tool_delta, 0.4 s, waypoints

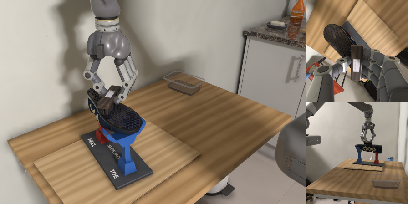R -119 351 685, -2 100 1, 98 2 -21, 28, tips 0 -27 175, 30 23 178, 0 24 177, -30 24 177. Base. Camera 588, 0 49 87, 100 1 0

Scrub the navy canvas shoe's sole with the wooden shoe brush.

R495506501498500501486t500522492i500486495m500486495r500488496 B500500500
